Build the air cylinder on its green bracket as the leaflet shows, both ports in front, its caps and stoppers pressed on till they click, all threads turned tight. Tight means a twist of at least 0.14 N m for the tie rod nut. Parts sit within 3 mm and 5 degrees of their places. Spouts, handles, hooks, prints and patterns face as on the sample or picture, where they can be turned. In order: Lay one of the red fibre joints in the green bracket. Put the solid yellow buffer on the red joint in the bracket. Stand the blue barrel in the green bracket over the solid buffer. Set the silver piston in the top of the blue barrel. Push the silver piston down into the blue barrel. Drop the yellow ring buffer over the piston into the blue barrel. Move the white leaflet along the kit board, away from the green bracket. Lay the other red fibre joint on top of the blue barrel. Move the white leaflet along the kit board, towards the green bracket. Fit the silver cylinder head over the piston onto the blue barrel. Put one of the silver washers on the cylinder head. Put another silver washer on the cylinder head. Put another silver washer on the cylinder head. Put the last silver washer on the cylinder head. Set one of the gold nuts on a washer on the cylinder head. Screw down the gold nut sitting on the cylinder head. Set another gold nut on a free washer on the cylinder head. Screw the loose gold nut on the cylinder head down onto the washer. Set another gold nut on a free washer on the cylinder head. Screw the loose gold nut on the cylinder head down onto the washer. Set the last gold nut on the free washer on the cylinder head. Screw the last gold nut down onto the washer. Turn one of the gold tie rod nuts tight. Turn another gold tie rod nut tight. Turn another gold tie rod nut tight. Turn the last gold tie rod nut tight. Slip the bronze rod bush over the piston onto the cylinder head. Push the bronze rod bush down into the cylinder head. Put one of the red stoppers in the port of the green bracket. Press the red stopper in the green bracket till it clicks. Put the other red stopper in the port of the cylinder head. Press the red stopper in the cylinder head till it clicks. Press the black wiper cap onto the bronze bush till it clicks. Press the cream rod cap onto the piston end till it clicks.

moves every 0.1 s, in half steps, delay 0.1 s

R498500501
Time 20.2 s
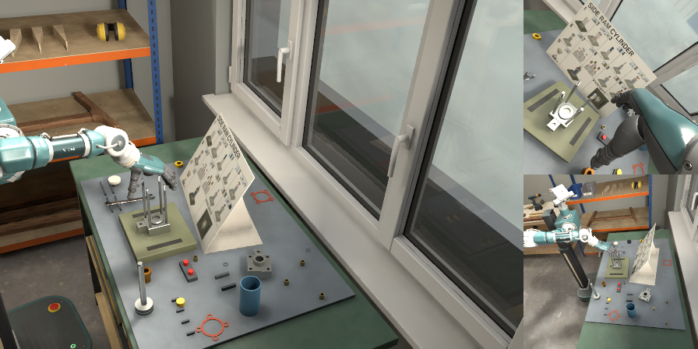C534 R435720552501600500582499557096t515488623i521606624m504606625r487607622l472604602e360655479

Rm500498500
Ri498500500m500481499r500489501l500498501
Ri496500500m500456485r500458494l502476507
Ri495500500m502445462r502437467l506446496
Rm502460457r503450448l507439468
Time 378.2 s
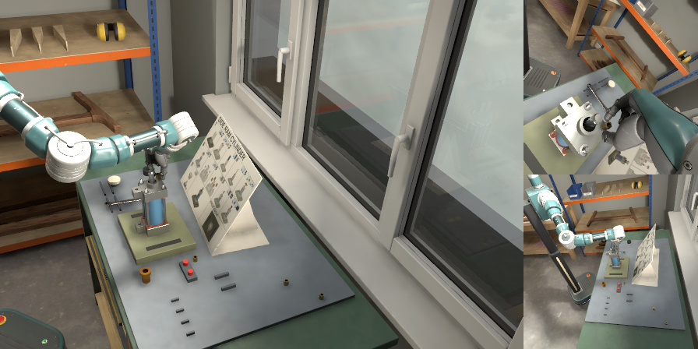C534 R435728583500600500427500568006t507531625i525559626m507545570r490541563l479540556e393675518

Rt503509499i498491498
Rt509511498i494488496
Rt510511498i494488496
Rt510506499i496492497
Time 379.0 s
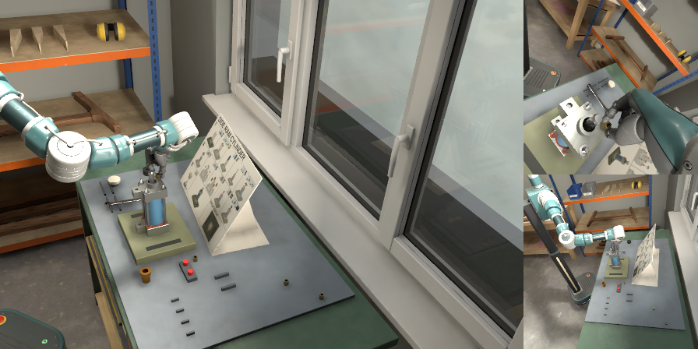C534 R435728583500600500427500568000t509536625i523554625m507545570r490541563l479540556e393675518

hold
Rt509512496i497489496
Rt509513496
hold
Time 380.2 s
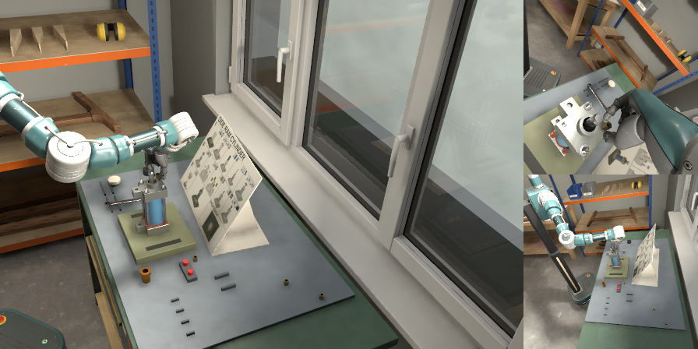C534 R435728583500600500427500568004t505533625i527558626m507545570r490541563l479540556e393675518

Rt507510498i495489497
Rt510511498i493488496
Rt510506499i495492497
Rt510506499i496493497
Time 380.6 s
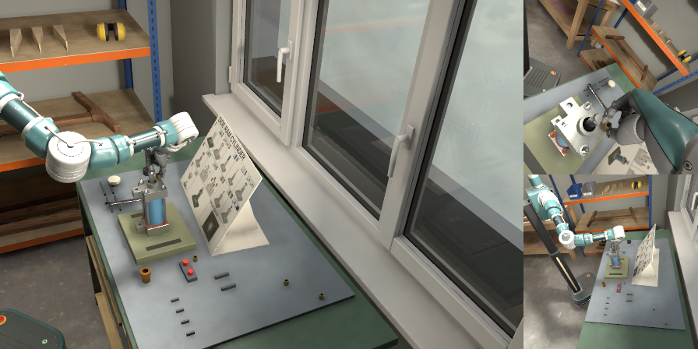C534 R435728583500600500427500568000t506538624i524553625m507545570r490541563l479540556e393675518

hold
Rt510509497
Rt510510497i497491496
Rt511511496
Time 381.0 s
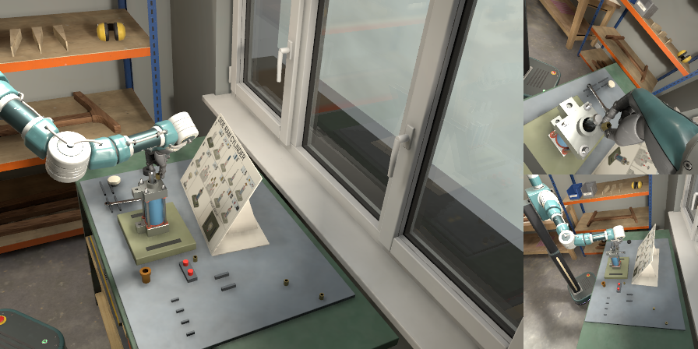C534 R435728583500600500427500568000t509536625i522554626m507545570r490541563l479540556e393675518

Ri497490495
hold
hold
Rt504499500i498502500
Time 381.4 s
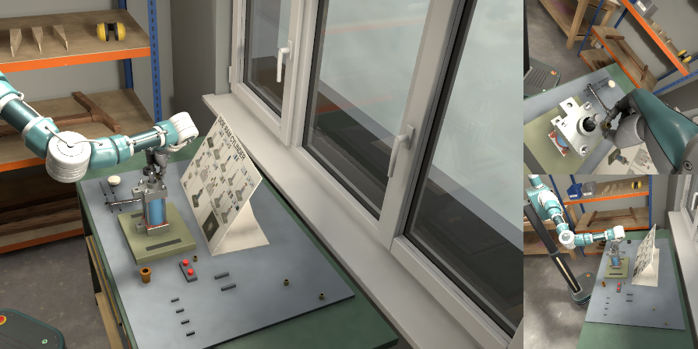C534 R435728583500600500427500568002t513534625i518556625m507545570r490541563l479540556e393675518

Rt503496500i498505500
Rt501496500i498505500
Rt497497499i503503500
Rt492500499i508500500
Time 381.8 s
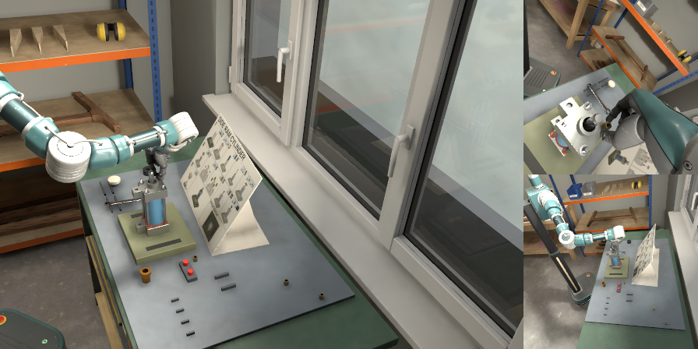C534 R435728583500600500427500568008t516530625i516561625m507545570r490541563l479540556e393675518

Rt489504500i511496500
Rt490506500i509494500
Rt496508500i503493499
Rt504510499i497491498
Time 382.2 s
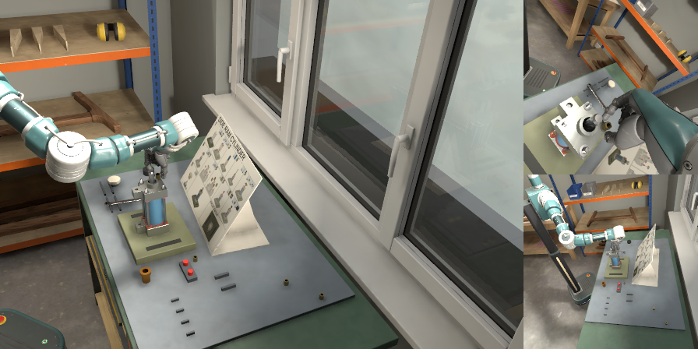C534 R435728583500600500427500568002t504534625i528557625m507545570r490541563l479540556e393675518

Rt510512499i494488497
Rt511507500i495491498
Rt510506499i496493497
Rt510507498
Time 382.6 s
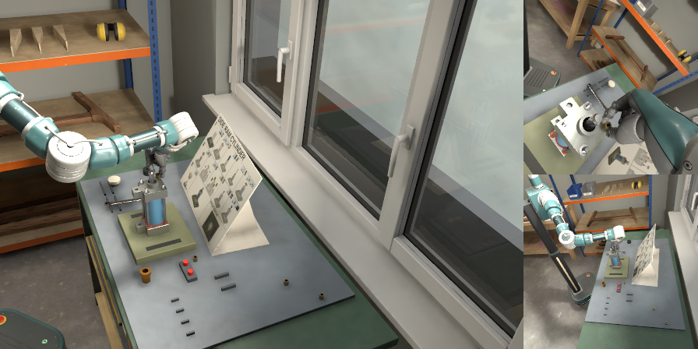C534 R435728583500600500427500568000t507537625i525552626m507545570r490541563l479540556e393675518

Rt510508497i496492496
Rt510509497
Rt510510497i496491496
Rt510511496
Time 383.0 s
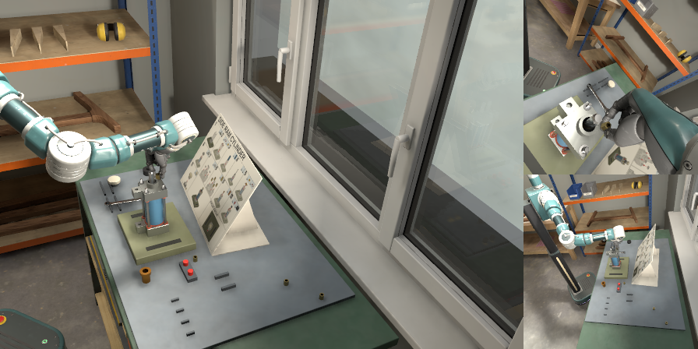C534 R435728583500600500427500568000t510535625i522555626m507545570r490541563l479540556e393675518

Rt509512496i497489496
Rt508513496
Rt503500500i497501500
Rt502497500i499504500
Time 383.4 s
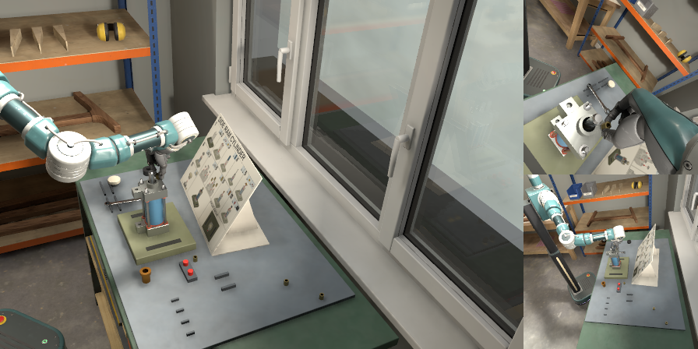C534 R435728583500600500427500568002t515533625i516556626m507545570r490541563l479540556e393675518

Rt501496499i499505499
Rt499497499i502504499
Rt494499500i506502500
Rt490503500i510498500
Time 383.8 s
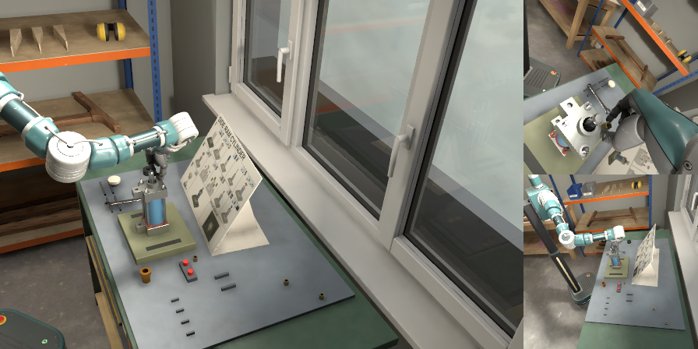C534 R435728583500600500427500568009t515529624i517561625m507545570r490541563l479540556e393675518

Rt489506500i510495500
Rt494507500i506493500
Rt501508500i499492499
Rt508511499i495488497
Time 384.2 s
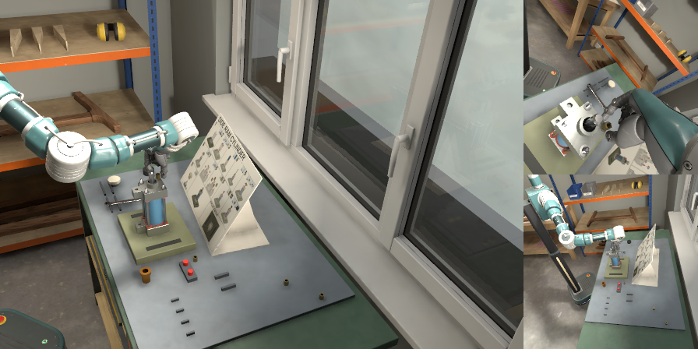C534 R435728583500600500427500568000t504535625i528556625m507545570r490541563l479540556e393675518

Rt510511498i494488496
Rt511507499i496492497
Ri496493497
Rt510507498
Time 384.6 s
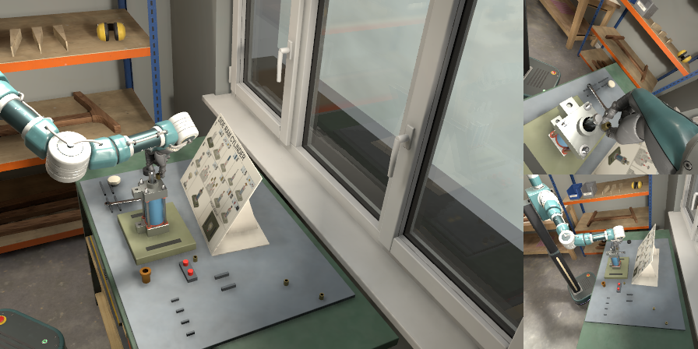C534 R435728583500600500427500568000t507537625i524552625m507545570r490541563l479540556e393675518

Rt510509497i496492496
Ri496491496
Rt510511496i496490495
hold
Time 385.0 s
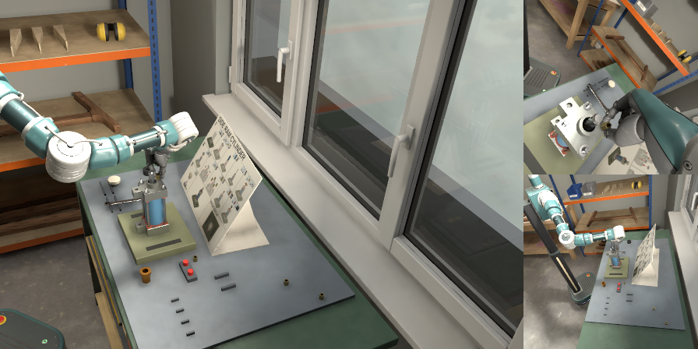C534 R435728583500600500427500568000t510535625i521555626m507545570r490541563l479540556e393675518

Rt509513496i498489496
hold
Rt503499500i498503500
Rt502496500i499505500
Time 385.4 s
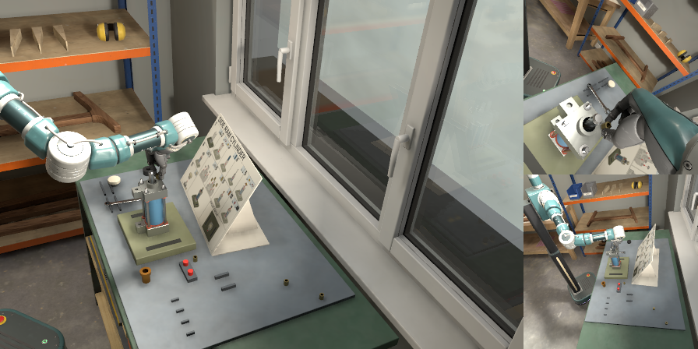C534 R435728583500600500427500568002t515533625i516556626m507545570r490541563l479540556e393675518

Rt500496500i500505500
Rt496498499i504503500
Rt491501500i509499500
Rt488505500i511496500
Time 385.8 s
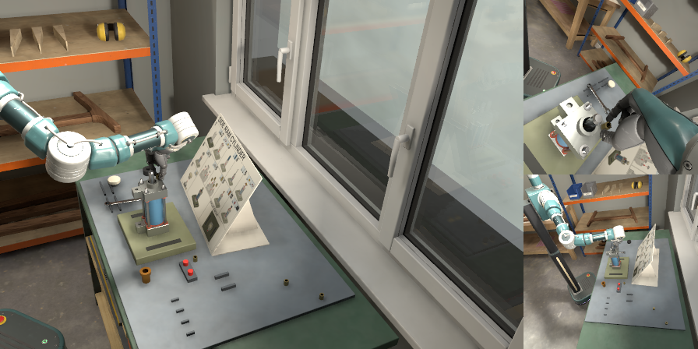C534 R435728583500600500427500568008t514530625i518561626m507545570r490541563l479540556e393675518

Rt491506500i508494500
Rt498508499i502493499
Rt506510499i496490498
Rt510512498i494488496
